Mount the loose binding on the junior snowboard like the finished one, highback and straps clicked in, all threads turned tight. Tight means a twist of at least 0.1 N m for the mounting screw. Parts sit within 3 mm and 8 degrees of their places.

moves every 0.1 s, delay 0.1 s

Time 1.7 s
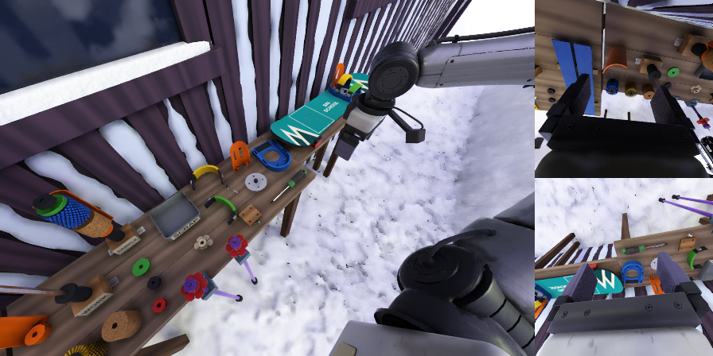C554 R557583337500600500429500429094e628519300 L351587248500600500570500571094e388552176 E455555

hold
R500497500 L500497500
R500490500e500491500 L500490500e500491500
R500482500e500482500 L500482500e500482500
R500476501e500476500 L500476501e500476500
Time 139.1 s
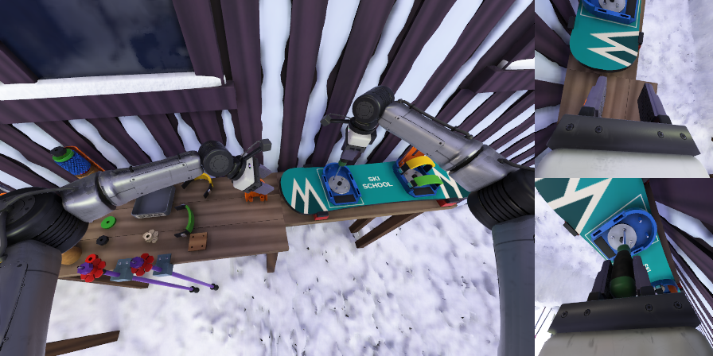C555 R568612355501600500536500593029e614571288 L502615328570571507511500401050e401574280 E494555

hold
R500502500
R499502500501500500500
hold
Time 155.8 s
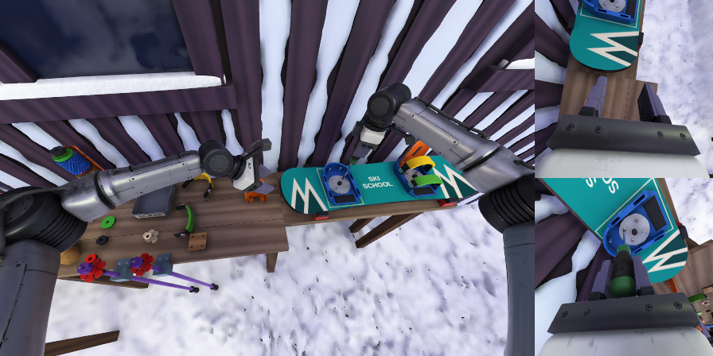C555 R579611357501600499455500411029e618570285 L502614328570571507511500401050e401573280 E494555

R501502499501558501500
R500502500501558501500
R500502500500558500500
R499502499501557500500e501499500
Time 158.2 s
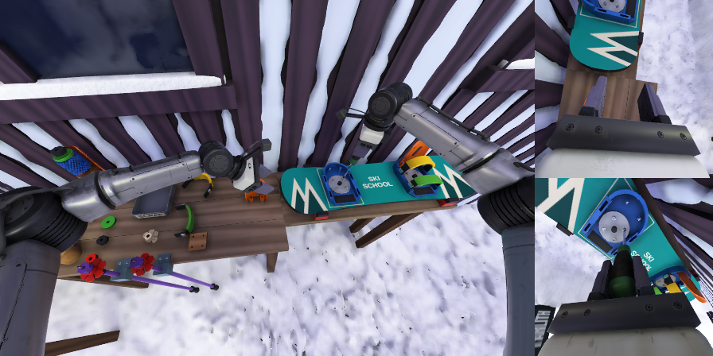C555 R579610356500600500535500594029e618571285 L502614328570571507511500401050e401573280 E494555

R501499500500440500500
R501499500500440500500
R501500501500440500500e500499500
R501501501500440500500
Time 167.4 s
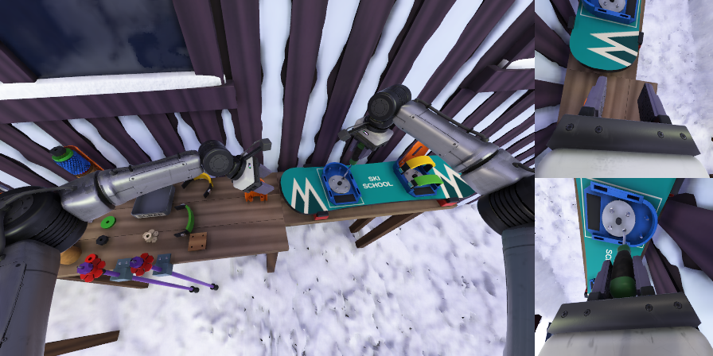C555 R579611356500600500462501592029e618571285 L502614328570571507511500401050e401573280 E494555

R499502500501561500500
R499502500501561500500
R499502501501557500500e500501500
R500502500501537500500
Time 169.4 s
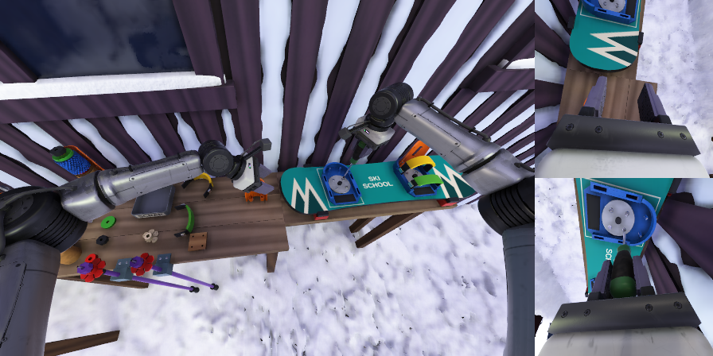C555 R579610356500600500444500583029e618571285 L502614328570571507511500401050e401573280 E494555

R501500501500440500500
R501500501500441499500
R500500501500440499500e499498501
R500500501500440500500
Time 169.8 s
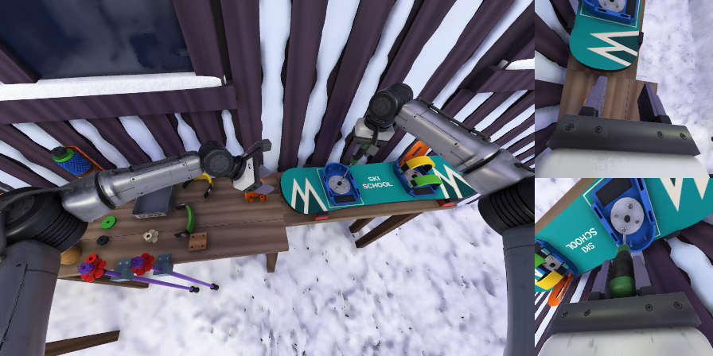C555 R579611356500600500401500512029e618571285 L502615328570571507511500401050e401573280 E494555

R500499501499440500500
R500499500500440500500e500499500
R499500501500440500500
R500500501500440500500
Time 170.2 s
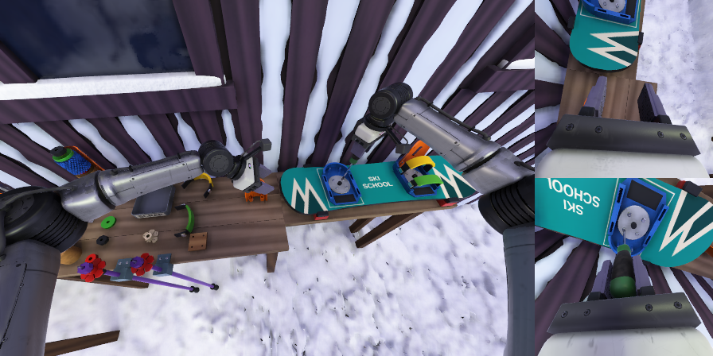C555 R579610357500600500419500441029e618571285 L502614328570571507511500401050e401573280 E494555

R499500501500440499500e499497501
R499500500500440500500
R499500500500440500500
R500500500500440500500
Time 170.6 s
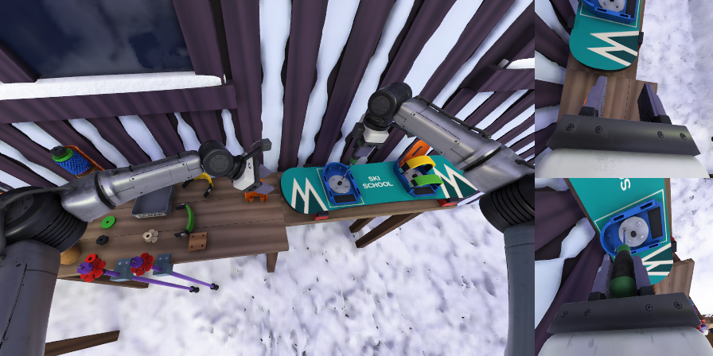C555 R579610357500600500492500400029e618570285 L502614328570571507511500401050e401573280 E494555

R499500500500440500500e500499500
R499500500500444500500
R500503500500464500500
R500506500500489500500
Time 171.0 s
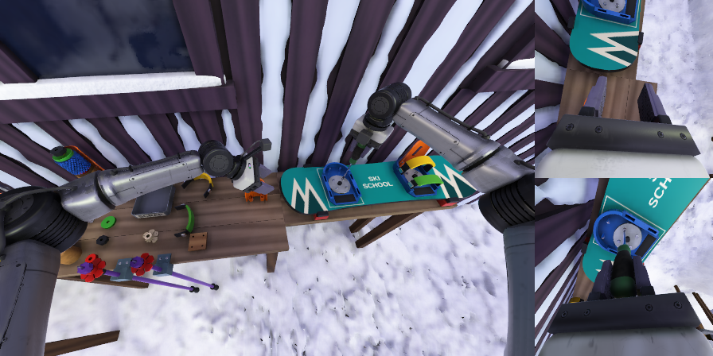C555 R578611357500600500574500432029e618570285 L502614328570571507511500401050e401573280 E494555

R500505500500521500500
R500502500501545500500e500499501
R501502500501558500500
R501502500501561500500
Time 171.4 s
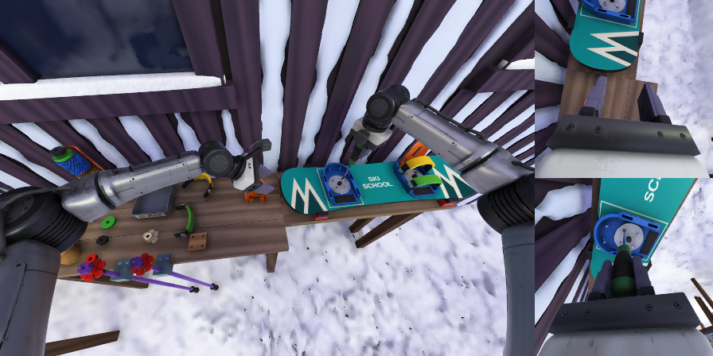C555 R579612357501600500545500411029e618571285 L502615328570571507511500401050e401574280 E494555

R501502500500561500500e501500499
R500502500500561500500
R500502500501561500500
R500502500501561500500
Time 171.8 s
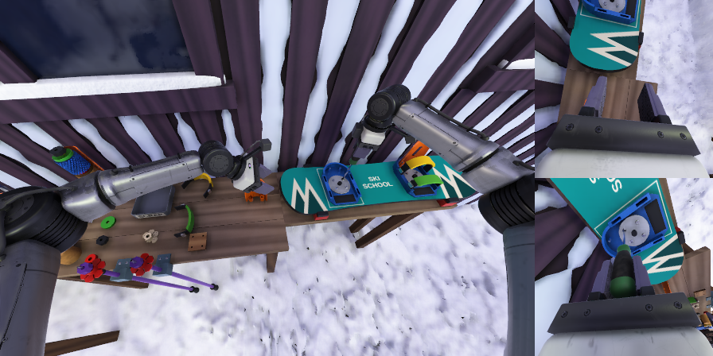C555 R579612357500600500462500408029e618570285 L502614328570571507511500401050e401573280 E494555

R501502500501561500500e502501498
R500502500501561501500
R500502499501561500500
R500502499501561500500e501501500
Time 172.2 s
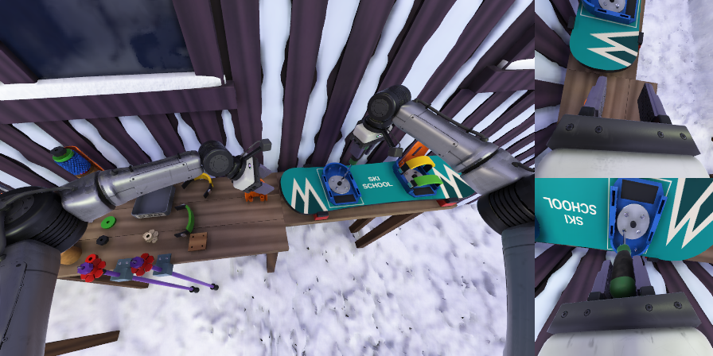C555 R579612356500600499405500468029e618571285 L502615328570571507511500401050e401573280 E494555

R500502499501561500500
R500502500501561500500
R499502500501561500500e501501499
R499502500501561500500
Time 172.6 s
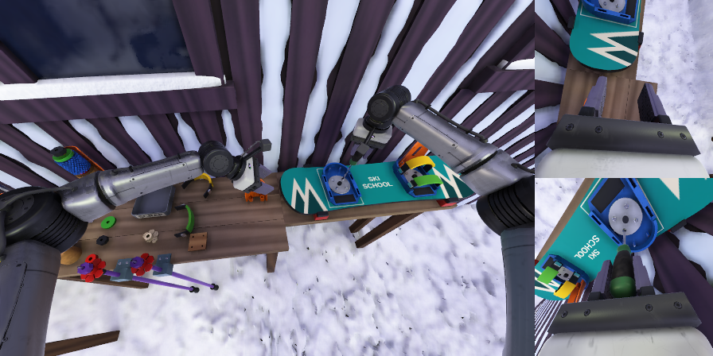C555 R579612356500600499414501551029e618572285 L502615328570571507511500401050e401573280 E494555

R499502500501561500500
R499502500501561500500
R499502500501561500500e501501499
R500502500501561500500
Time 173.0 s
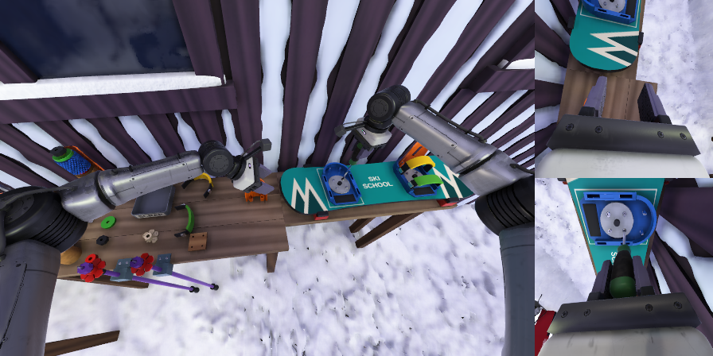C555 R579612356500600499482501598029e618572285 L502614328570571507511500401050e401573280 E494555

R500502500501561500500
R499502500501557500500e501501499
R499502500501537500500
R500502500500515500500
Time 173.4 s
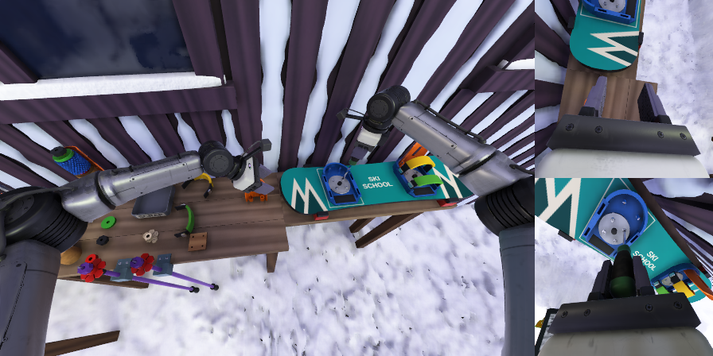C555 R578612356500600500559500581029e618573285 L502615328570571507511500401050e401573280 E494555

hold
hold
R500498500
R500495500501496500500
R500494500500476500500
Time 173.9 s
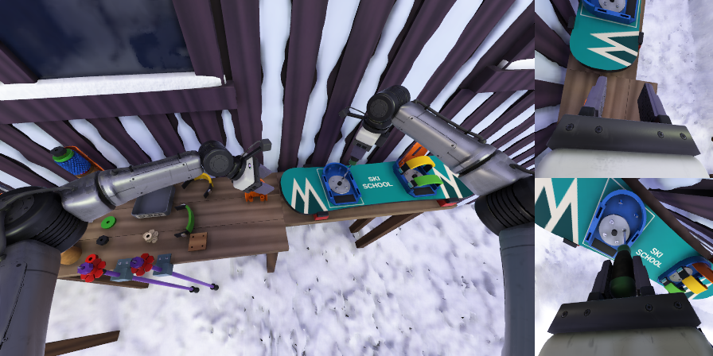C555 R578612356500600500563500577029e618572285 L502615328570571507511500401050e401573280 E494555

R501497500500455500500
R501499500500443500500e500497501
R501500500500441500500
R501500500500440500500
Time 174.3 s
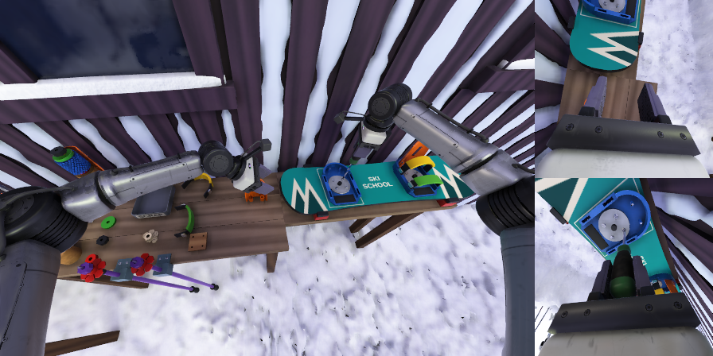C555 R579611356500600500515500599029e618572285 L502614328570571507511500401050e401573280 E494555

R501501500500440500500
R500500500500440500500e500496501
R500500500500440500500
R501499501500440500500
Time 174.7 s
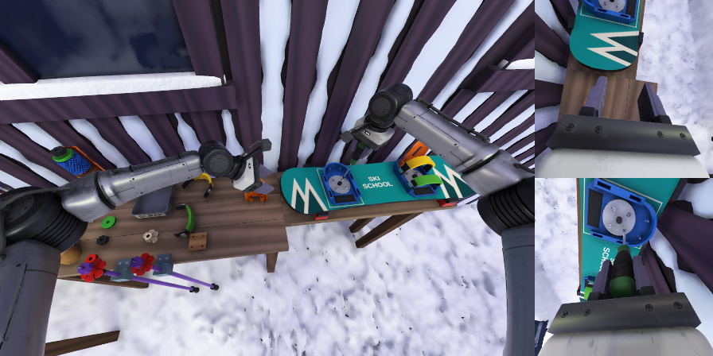C555 R579611356500600500435500576029e618571285 L502614328570571507511500401050e401573280 E494555

R501499501500440500500
R500500501500440499500e499497501
R500500501500440499500
R500500501500440500500
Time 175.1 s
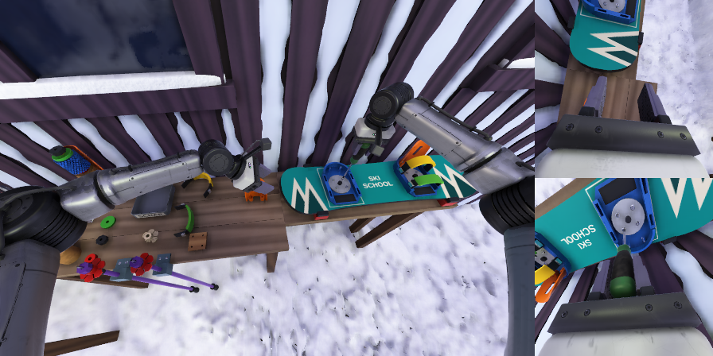C555 R579610356500600500400500501029e618570285 L502614328570571507511500401050e401573280 E494555

R500500500500440500500
R500500500500440500500e500499500
R500500501500440500500
R499500501500440500500
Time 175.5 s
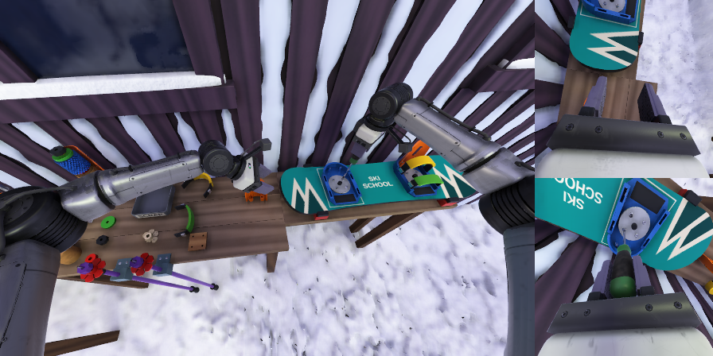C555 R579610357500600500426500433029e618571285 L502614328570571507511500401050e401573280 E494555

R499500500500440499500e500498500
R499499500500440499500
R499499500500440500500
R499500500500440500500
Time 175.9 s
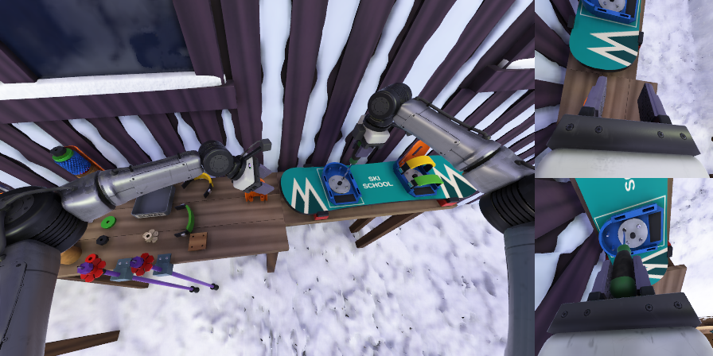C555 R579610357501600500513500401029e618570285 L502614328570571507511500401050e401573280 E494555

R499501500500444500500e501498499
R500503500500464500500
R500505500500489500500
R501505500500520500500
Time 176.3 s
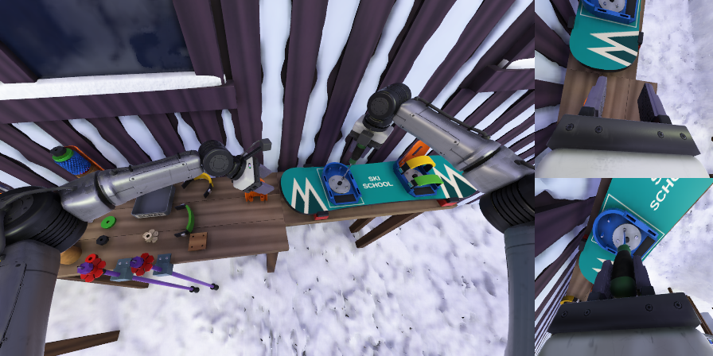C555 R578611357500600500576500435029e618570285 L502614328570571507511500401050e401573280 E494555

R500503501500544500500
R500502501500557500500
R500502500501559500500e502500498
R501502500501559500500
